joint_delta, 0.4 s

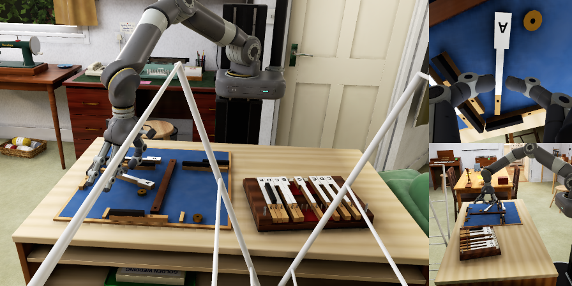R joints 48 58 30 71 -49 69 -9, 645 -350 50, 0 0 -100, 91 -41 0, 13, tips 0 -19 158, 30 124 157, 0 17 160, -30 124 157. Torso joints 787. Base. Camera 1553 -67 570, -91 -3 -42, -4 100 3

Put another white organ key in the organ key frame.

R500503498504499489503499t500500500i500500500m500501500r500500500 B500500500
